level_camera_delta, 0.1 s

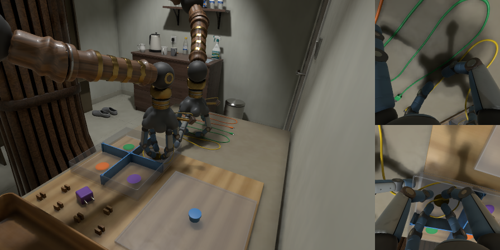R -71 453 677, 0 100 1, -82 0 -57, 34, tips 0 -27 178, 27 0 178, 0 26 179, -27 0 179. L 51 474 860, 0 100 0, 90 0 -43, 34, tips 0 27 162, 146 0 157, 0 -27 163, -146 0 158. Base. Camera 483, 3 45 89, 100 -7 0

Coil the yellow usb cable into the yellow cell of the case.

R499504499500522500502t500499500i501500500m500502500r499500500 L500500500t500499500i500500500m500500500r500500500 B500500500
